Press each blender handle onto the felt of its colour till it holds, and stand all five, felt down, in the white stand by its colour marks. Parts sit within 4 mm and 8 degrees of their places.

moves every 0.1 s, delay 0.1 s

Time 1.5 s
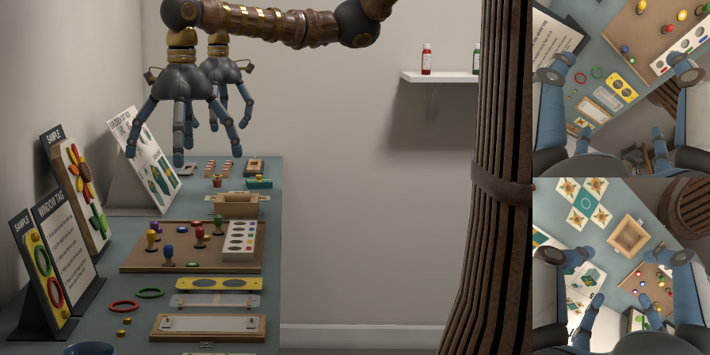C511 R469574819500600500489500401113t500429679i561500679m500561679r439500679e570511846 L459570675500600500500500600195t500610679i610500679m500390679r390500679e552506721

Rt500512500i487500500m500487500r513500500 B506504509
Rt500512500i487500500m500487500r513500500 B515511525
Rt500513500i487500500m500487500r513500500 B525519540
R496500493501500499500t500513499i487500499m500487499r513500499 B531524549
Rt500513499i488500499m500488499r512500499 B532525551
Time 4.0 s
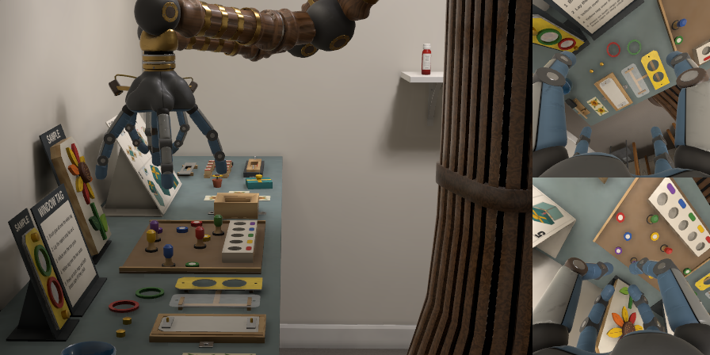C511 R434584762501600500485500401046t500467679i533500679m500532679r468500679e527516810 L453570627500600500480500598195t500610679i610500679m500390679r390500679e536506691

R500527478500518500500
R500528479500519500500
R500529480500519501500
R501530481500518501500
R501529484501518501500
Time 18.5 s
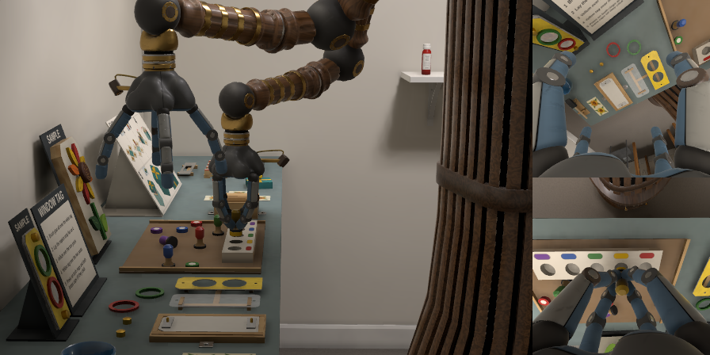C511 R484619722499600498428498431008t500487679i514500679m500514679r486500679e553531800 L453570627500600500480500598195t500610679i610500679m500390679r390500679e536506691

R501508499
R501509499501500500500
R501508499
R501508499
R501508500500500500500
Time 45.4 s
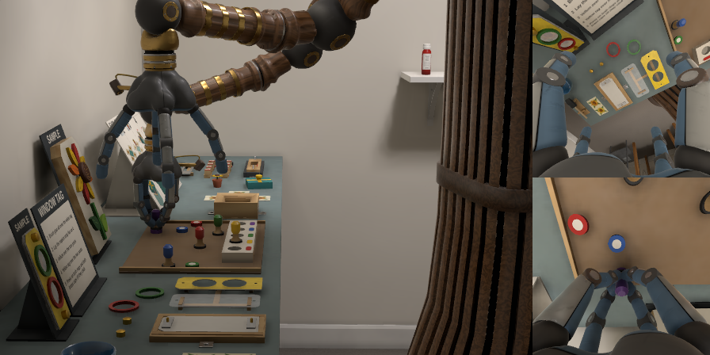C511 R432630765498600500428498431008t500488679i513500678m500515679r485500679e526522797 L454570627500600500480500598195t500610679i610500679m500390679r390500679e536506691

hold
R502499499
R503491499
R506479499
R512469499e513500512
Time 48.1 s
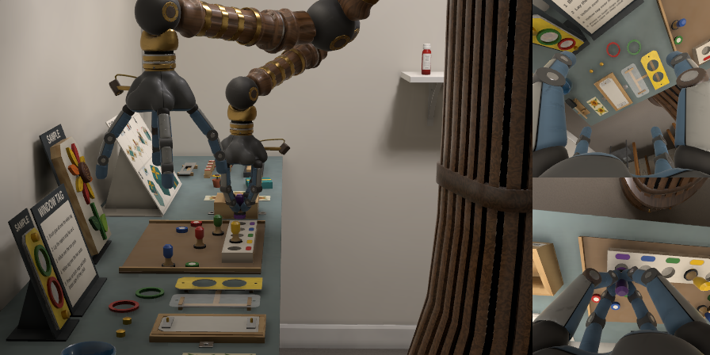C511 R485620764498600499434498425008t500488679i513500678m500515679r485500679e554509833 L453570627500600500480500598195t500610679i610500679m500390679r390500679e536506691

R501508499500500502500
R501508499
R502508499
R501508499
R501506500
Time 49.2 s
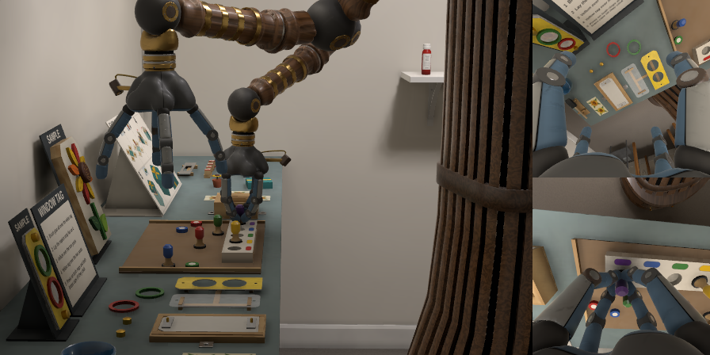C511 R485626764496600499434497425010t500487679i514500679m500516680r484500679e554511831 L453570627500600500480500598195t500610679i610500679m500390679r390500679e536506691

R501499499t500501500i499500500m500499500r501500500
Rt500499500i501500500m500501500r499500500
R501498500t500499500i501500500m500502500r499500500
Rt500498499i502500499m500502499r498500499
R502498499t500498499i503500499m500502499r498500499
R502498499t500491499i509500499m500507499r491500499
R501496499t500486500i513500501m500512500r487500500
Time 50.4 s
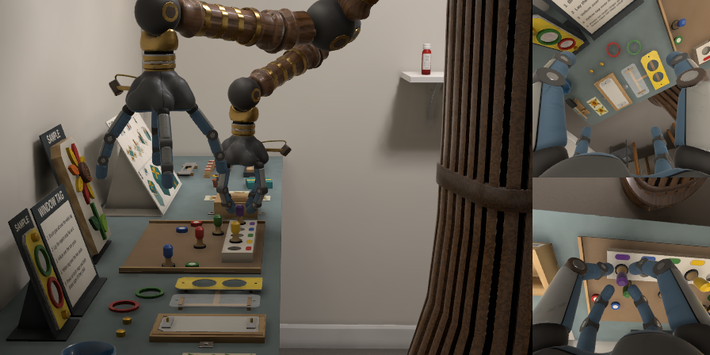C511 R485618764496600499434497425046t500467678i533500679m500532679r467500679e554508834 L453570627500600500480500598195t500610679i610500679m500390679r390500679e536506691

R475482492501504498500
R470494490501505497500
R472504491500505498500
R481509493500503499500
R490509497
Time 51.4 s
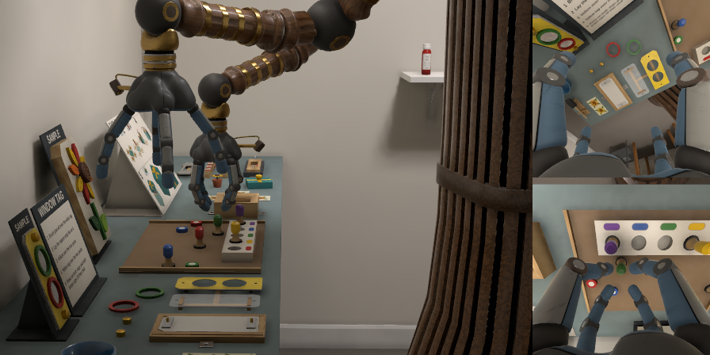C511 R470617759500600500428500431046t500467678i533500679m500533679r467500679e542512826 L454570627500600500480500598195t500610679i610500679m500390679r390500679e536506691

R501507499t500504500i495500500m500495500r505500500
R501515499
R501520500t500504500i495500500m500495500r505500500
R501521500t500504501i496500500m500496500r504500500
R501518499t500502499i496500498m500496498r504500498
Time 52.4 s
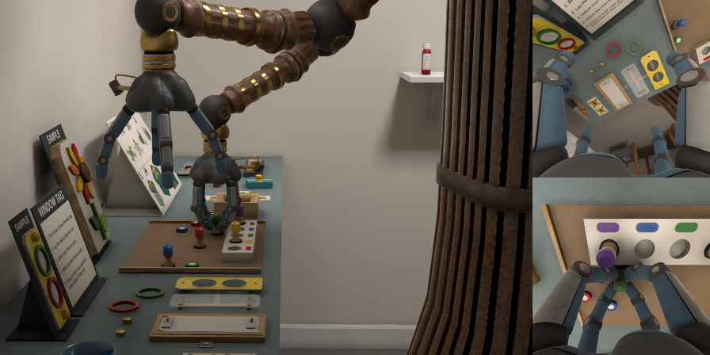C511 R470631759500600500428500431022t500478677i520500676m500520676r481500676e542516821 L453570627500600500480500598195t500610679i610500679m500390679r390500679e536506691

Rt500499501i500500501m500501501r500500501
Rt500501500i497500499m500498500r503500499
Rt500497502i505500503m500506503r495500503
Rt500501502i504500503m500502503r496500503
R501500499i505500503m500501503r495500503
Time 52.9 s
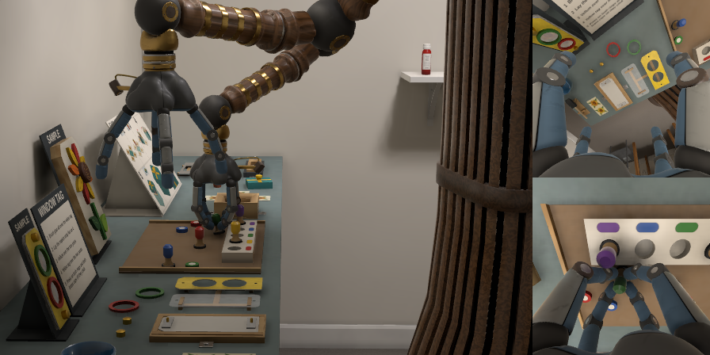C511 R470630759500600500428500431025t500477678i522500678m500522678r478500678e542516821 L453570627500600500480500598195t500610679i610500679m500390679r390500679e536506691

Rt500504501m500497501
R501500500t500505500m500495500r499500500
R501500500t500505500m500495500
Rt500506500m500495500
R502496499t500505500m500495500
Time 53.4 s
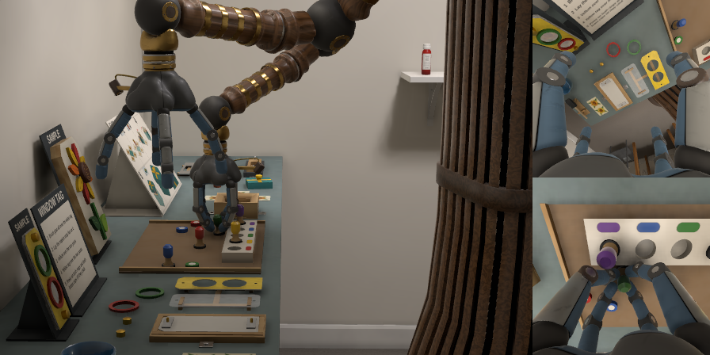C511 R470631759500600500428500431012t500485679i524500679m500516679r476500679e542516820 L453570627500600500480500598195t500610679i610500679m500390679r390500679e536506691

R501489498t500506500m500494500
R500481493t500501499i498500499m500498499r501500500
R499475484t500504497i492500497m500492495r507500497
R497475472t500508494i486500493m500487491r513500494
R495478460t500512493i483500491m501483489r516500491
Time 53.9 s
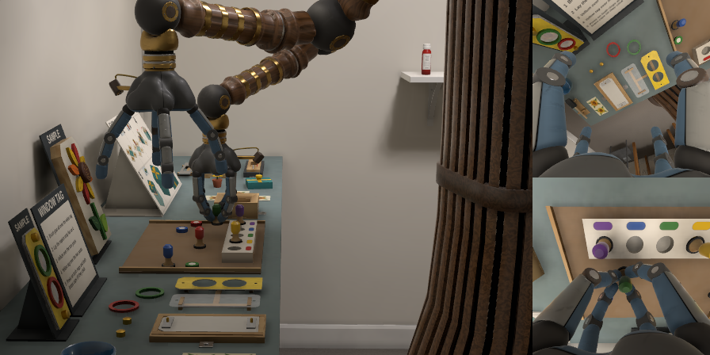C511 R469622755500600500428500431006t500488679i522500678m499513679r480500677e541515822 L453570627500600500480500598195t500610679i610500679m500390679r390500679e536506691

R494483453
R493487451t500507496i491500496m503489494r502500499
R493491450
R494494450
R494496450i490499495
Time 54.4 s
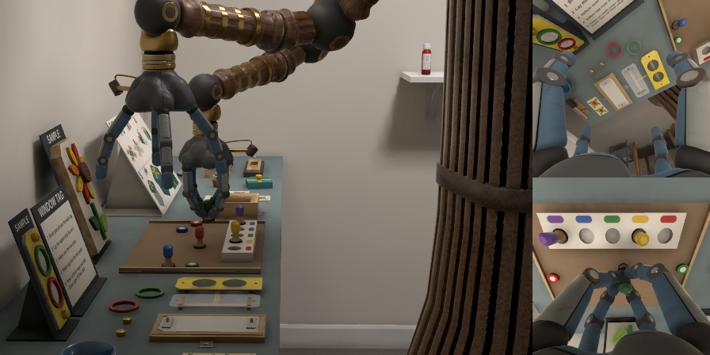C511 R465615726500600500428500431005t500489678i521500678m498513678r487500674e530521805 L453570627500600500480500598195t500610679i610500679m500390679r390500679e536506691

R493499450
R493502450m504488493
R494504449t500508495i489499494m504487492r503500498
R495507454500500501500t500510495i487499493m504485491r505500497
R495510461t499511494i485499492m503483490r506500496e481498467
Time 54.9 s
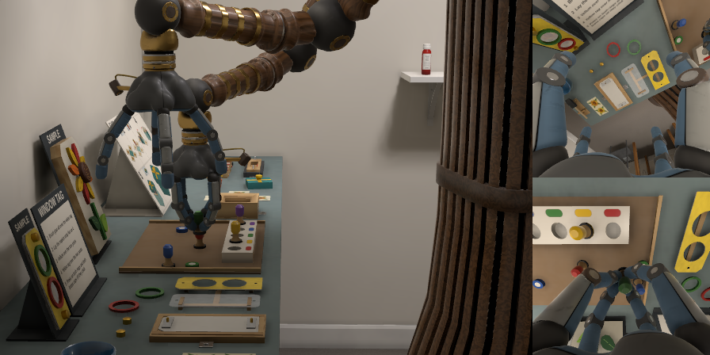C511 R462617699501600501428501431004t500489678i521500678m499512678r488500673e519524783 L453570627500600500480500598195t500610679i610500679m500390679r390500679e536506691

R496511472t499511494
R497511483t499510494m504483490
R499509491t499510494
R500505496
Rt499509495i488499494m504486491r503500498
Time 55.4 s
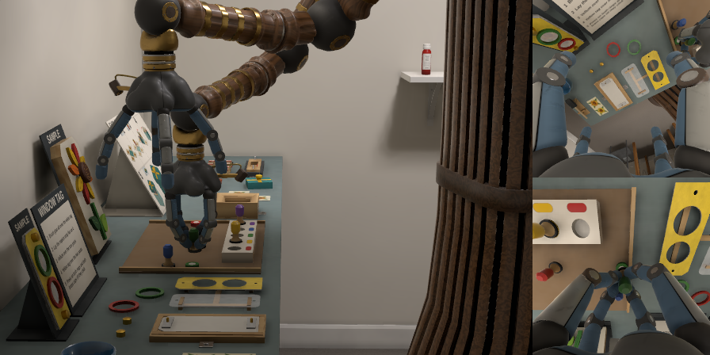C511 R461622690500600501428501431004t500489678i521500678m499512678r488500673e516524774 L453570627500600500480500598195t500610679i610500679m500390679r390500679e536506691

R500500500t499507496i491499495m504489493r501500500
Rt499507496
Rt499507496
Rt499507496
R500501501499500501500
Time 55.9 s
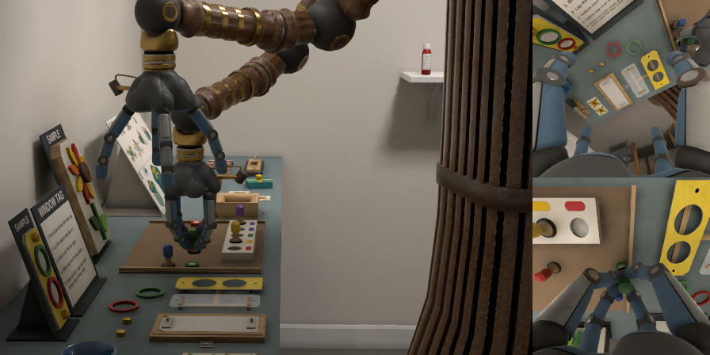C511 R461623690500600500428500431005t500489678i521500678m499513678r487500674e516524774 L453570627500600500480500598195t500610679i610500679m500390679r390500679e536506691

R499503503498500502500
R499505503498500503500
R499507502
R500509501
R500510500500500501500
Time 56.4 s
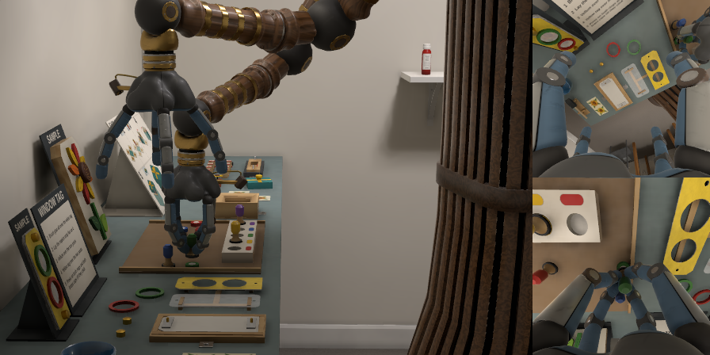C511 R459626691497600498428496431005t500489678i521500678m499513678r487500674e518525775 L453570627500600500480500598195t500610679i610500679m500390679r390500679e536506691

R501510500
R501509500
R501506499
R502506500t499508495i490500495m504488493
Rt499509495i488500495m504486492r504500498
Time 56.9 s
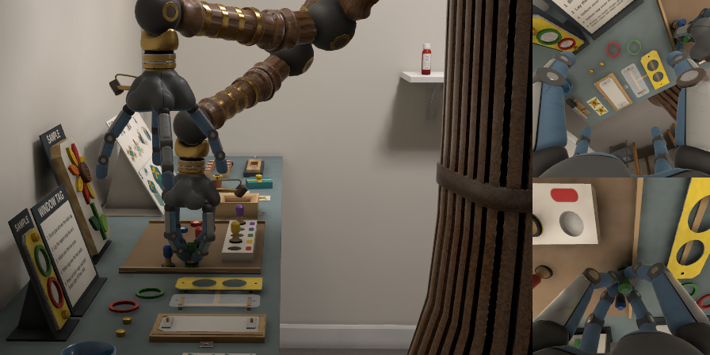C511 R459630691496600497428496431004t500489678i521499677m499513678r488500674e519525774 L454570627500600500480500598195t500610679i610500679m500390679r390500679e536506691

R502506500t500510494i485501493m501484491r506500497
Ri484500492m501483490r506500496
hold
hold
R502502500
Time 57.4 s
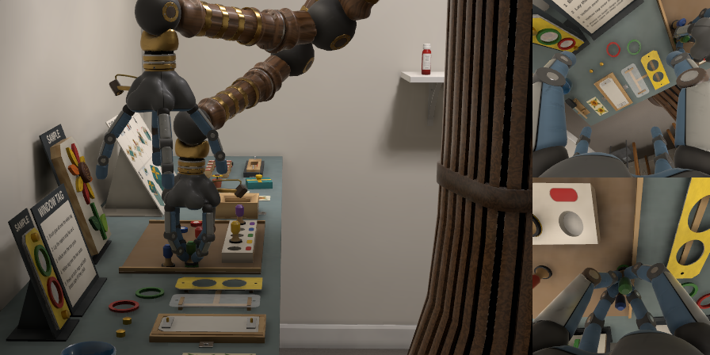C511 R459630691496600497428495431004t500489677i521500677m499513678r489500673e519526774 L454570627500600500479500598195t500610679i610500679m500390679r390500679e536506691

R502495500
R503483502e496497507
R504469505t500509495i488500493m502486492r503500498e498495514
R509463515t500508496i489500495m502488493r501500499e499492526
R516464526t500509495i488499494m502486492r503500498e505492535
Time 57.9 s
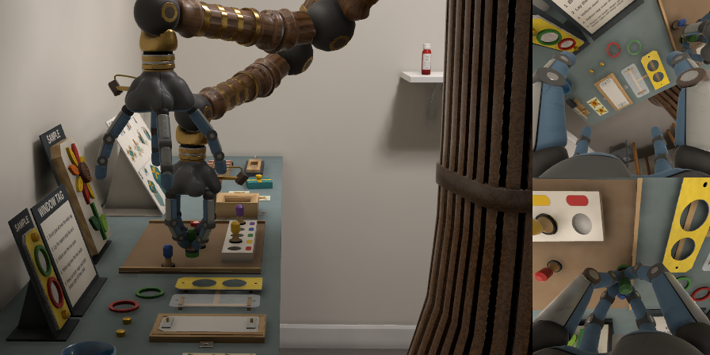C511 R461619694496600497428495431004t500489678i521500677m498513678r488500673e519524782 L453570627500600500480500598195t500610679i610500679m500390679r390500679e536506691

R521471535t500510494i486499493m502484491r505500497e514495539
R523479540t500511494i485499492r506500497e520495539
R524486543m503484490e522493539
R525491545e522491540
R526498545
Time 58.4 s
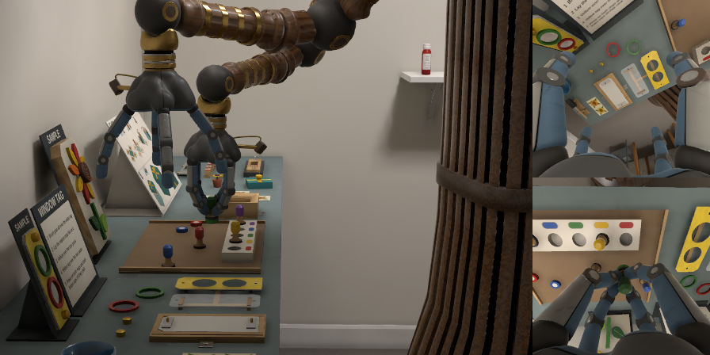C511 R472608717495600497428494431004t500489678i521500677m498512678r488500673e531521805 L453570627500600500480500598195t500610679i610500679m500390679r390500679e536506691

R527504546
R524510541
R519516533
R513519521t500509494i487499493m503486492r503500498
R507519509t500507496i490499495m503489494r501500500
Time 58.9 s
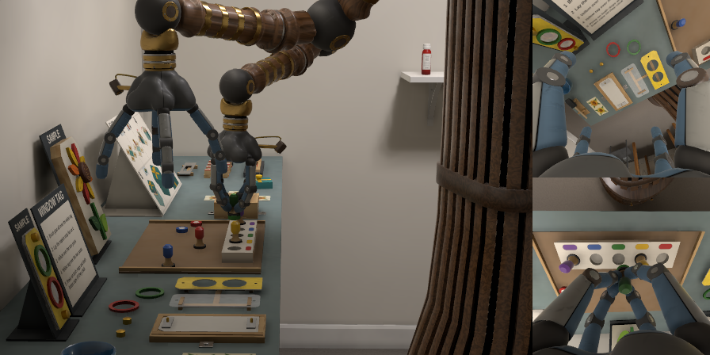C511 R482615737496600497428495431004t500489678i521500677m498512678r488500673e542515821 L454570627500600500480500598195t500610679i610500679m500390679r390500679e536506691

R502514501
R501508499
R501503499
hold
Ri490498495
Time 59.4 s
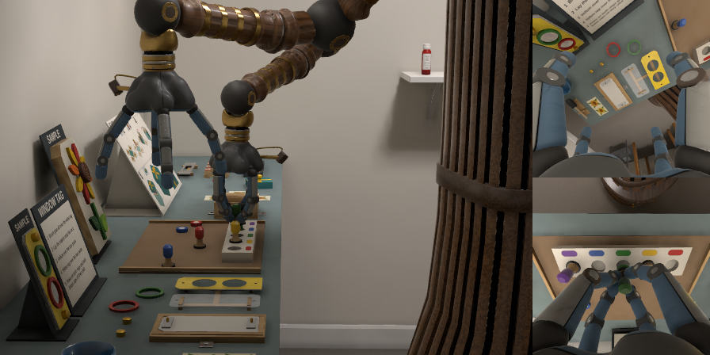C511 R482620737497600498428496431005t500488678i521500678m498513678r488500674e542516820 L453570627500600500480500598195t500610679i610500679m500390679r390500679e536506691

Rt500508495
hold
R501502499
R502506499
R503508500500500501500
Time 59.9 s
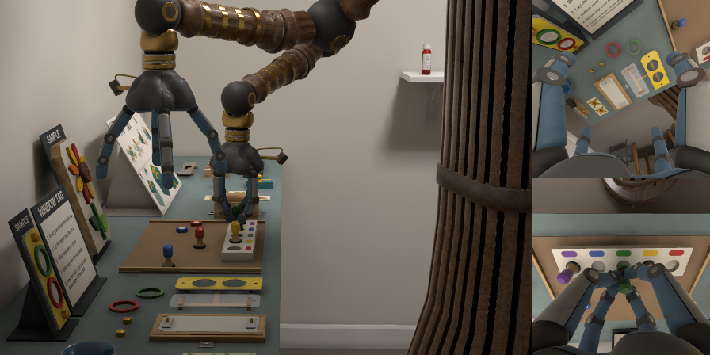C511 R483621737497600498428496431005t500488678i521500678m498513678r488500674e542517819 L453570627500600500480500598195t500610679i610500679m500390679r390500679e536506691

R502508500
R501507500
R501508499
R501507499
R502505499
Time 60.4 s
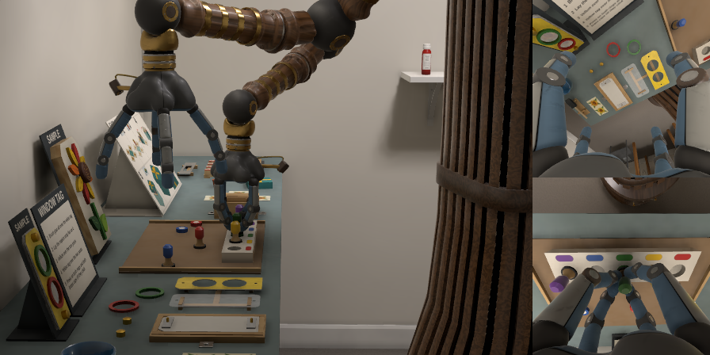C511 R483626737496600497428495431005t500488678i521499678m498513678r488500674e542518818 L453570627500600500480500598195t500610679i610500679m500390679r390500679e536506691

R502503499
hold
Rt500509495i489499495m503488493r502500498
Rt500510495i488499494m503486492r504500498
Rt500509495i489499495m503488493r502500499
Rt500504498i495499498m502494497r501500500
Rt500500499i499500500m499500500r499500500
R501499499t500499500i501500500m500501500
Rt500498500i501500500m500502500r498500500
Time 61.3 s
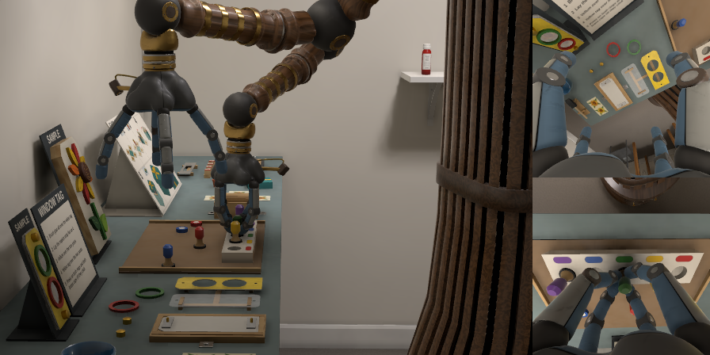C511 R483627737496600497428495431007t500487678i522500678m498514679r487500674e542518818 L453570627500600500480500598195t500610679i610500679m500390679r390500679e536506691

R501498499t500498500i502500500m500502500r498500500
Rt500497499i503500499m500503499r497500500
R501498500t500489500i509500500m501511500r488500502
R501497500t500483501i514500501m502516501r481500504
R501494499t500486501m502515501r483500504
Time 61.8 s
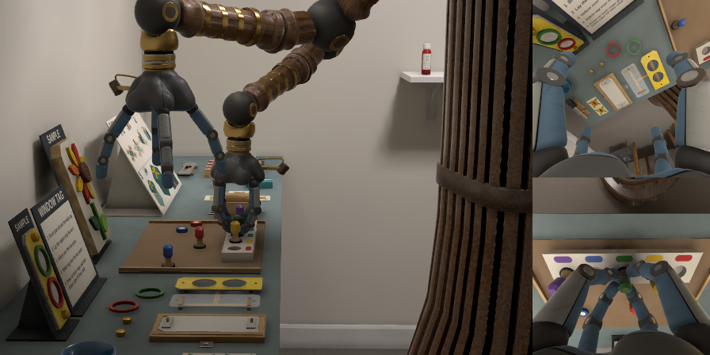C511 R483626737496600497428495431023t500479678i528500678m498521678r479500675e542518818 L453570627500600500480500598195t500610679i610500679m500390679r390500679e536506691

R501488499i505500501r490500503
R501479499t500497500i500501500r497500501
R501469500i497500500r501500501
R489470497i496500500
R469482490501500498500r501500500
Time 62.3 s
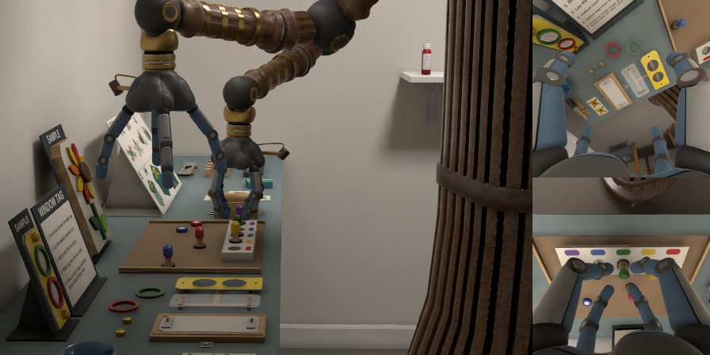C511 R482615737495600497428495431046t500467679i535500679m500533679r467500679e542515821 L453570627500600500480500598195t500610679i610500679m500390679r390500679e536506691

R459494485502499497500i499500500
R460503485502499497500
R469508489501500498500
R481510493
R491509497
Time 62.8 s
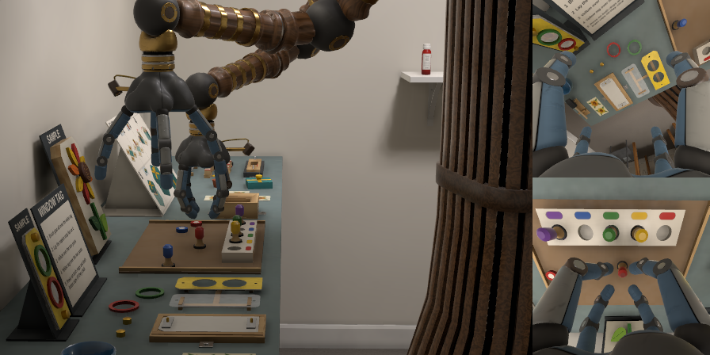C511 R463615731501600500428501430046t500467679i533500679m500533679r468500679e527517809 L453570627500600500480500598195t500610679i610500679m500390679r390500679e536506691

R497506500
hold
hold
R501500499
hold
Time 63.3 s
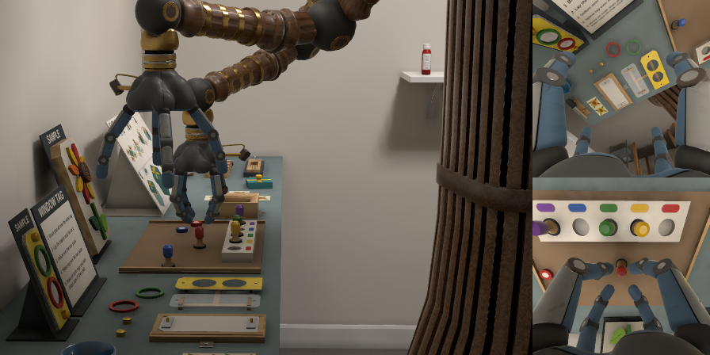C511 R462618730500600500428500430046t500467679i533500679m500533679r468500679e526518807 L453570627500600500480500598195t500610679i610500679m500390679r390500679e536506691

hold
R501507499t500505500i495500500m500495500r504500500
R500515499501501500500
R501520498t500505500i494500500m500495500r504500500
R501521499t500504500i495500500m500496500r505500500
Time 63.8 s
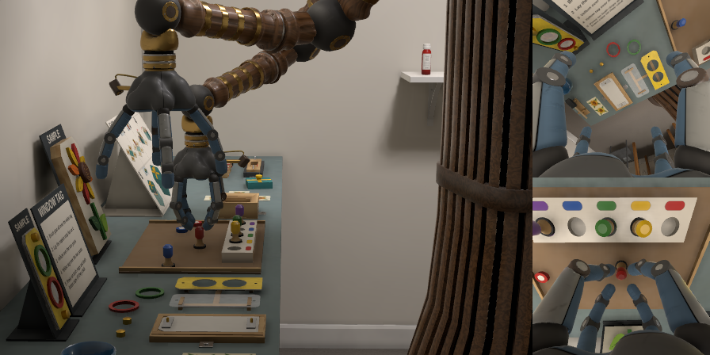C511 R461624730501600500428501431037t500472679i528500679m500528679r471500679e526519804 L453570627500600500480500598195t500610679i610500679m500390679r390500679e536506691

R501519499t500503499i495500498m500495498r505500498
R501514500t500501500i498500500m500498500r501500500
R501508500r501500500
R501504499r500500501
hold
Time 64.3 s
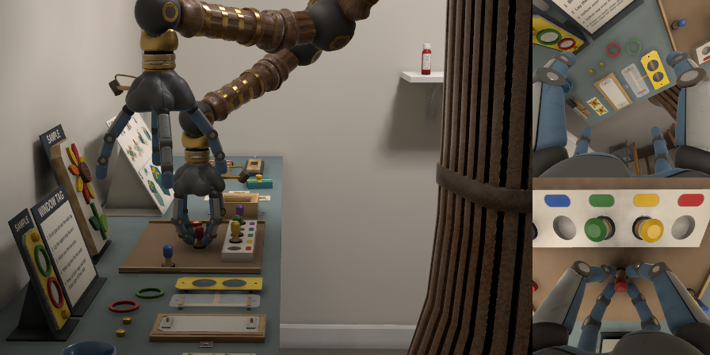C511 R461631730500600500428501431032t500474679i525500679m500526679r475500678e526521801 L453570627500600500480500598195t500610679i610500679m500390679r390500679e536506691

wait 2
R501499500t500505500i494500500m500495500r505500500
hold
R502500500t500505500i494500499m500495500r505500500
Rt500505500i494500499m500494500r505500500
R501499499t500505500i494500500m500495500r505500500
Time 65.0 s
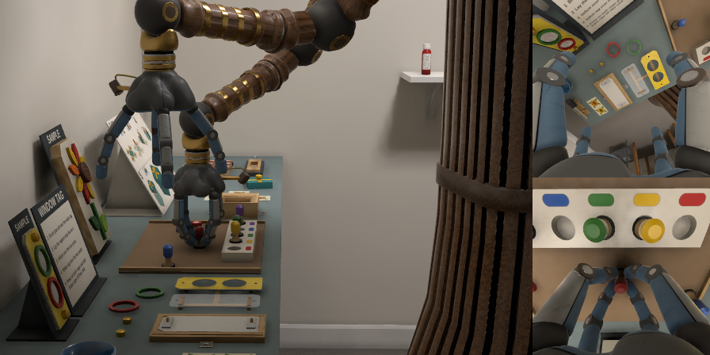C511 R461632730500600500428500431022t500479679i520500679m500521679r479500679e526521801 L453570627500600500480500598195t500610679i610500679m500390679r390500679e536506691

Rt500505500i495500500m500494500r505500500
Rt500505500i494500500m500494500r506500500
Rt500501500i499500500m500494500r501500500
Rt500503498i495500497m500495497r505500497
Rt500508494i488500492m500489492r512500492
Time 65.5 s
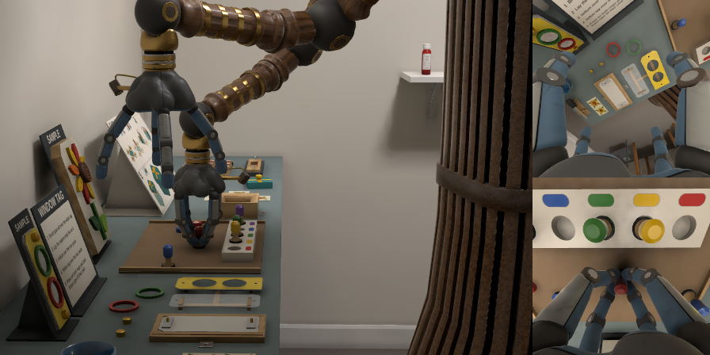C511 R461631730500600500428500431011t500484680i515500680m500515681r484499680e526521801 L453570627500600500480500598195t500610679i610500679m500390679r390500679e536506691

Rt500513493i482500489m500483489r518501489
Rt500512493i482500489m500482489r518501489
Rr518500490
R501500499
hold
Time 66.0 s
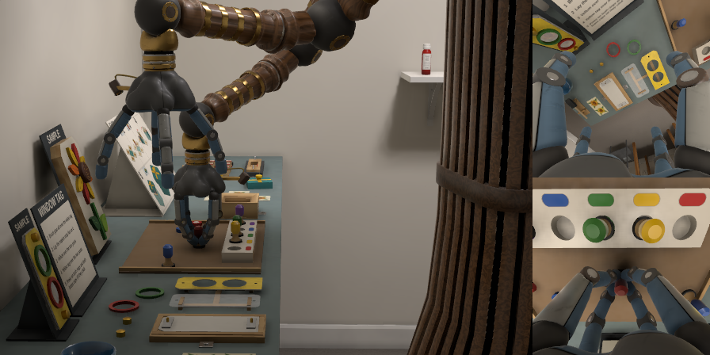C511 R461632730500600500428500431008t500486678i513500678m500514679r485500678e526521801 L453570627500600500480500598195t500610679i610500679m500390679r390500679e536506691

R501500500
R501496500
R501490500
R501483506
R500478516
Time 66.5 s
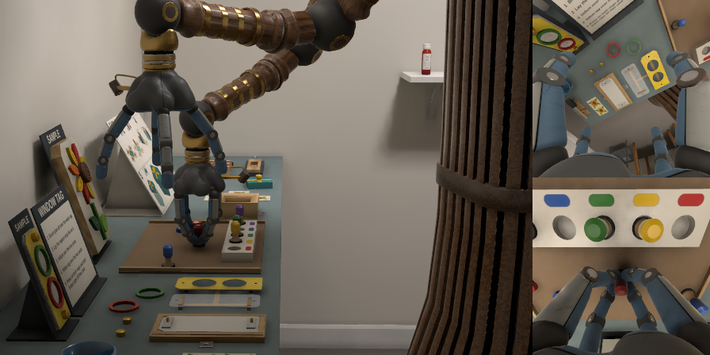C511 R461629730500600500428500431008t500486678i513500678m500514679r485500679e527520803 L453570627500600500480500598195t500610679i610500679m500390679r390500679e536506691

R499478528
R497482541
R497487548
R497491549e507484527
R497495549
